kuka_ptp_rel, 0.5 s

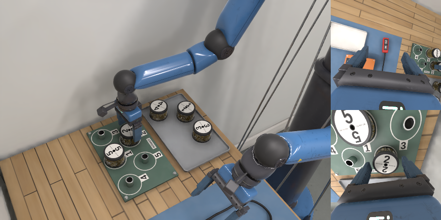R joints 6 17 69 0 -86 165, 533 -263 861, 0 0 -100, 16 -99 0, 86. L joints -6 -9 117 0 -73 -167, 502 173 998, 58 -6 -81, 9 -99 14, 94. Torso joints 817. Base. Camera 811 471 1792, -34 -59 -73, -88 47 3

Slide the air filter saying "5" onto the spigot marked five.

R: PTP_REL {A1 -0.39, A2 -0.13, A3 4.94, A4 0.00, A5 -4.79, A6 0.15}
